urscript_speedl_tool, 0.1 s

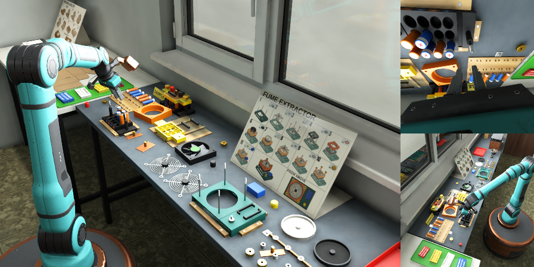R -385 789 1741, 26 92 30, -77 1 64, 23. Base. Camera 894, -1 49 87, 100 2 0

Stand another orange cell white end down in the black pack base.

speedl(in_tool([-0.052, 0.011, 0.042, -0.38, 0.57, -1.32]), a=5)
rq_move(202)
set_base([0.000, 0.000, 0.00])
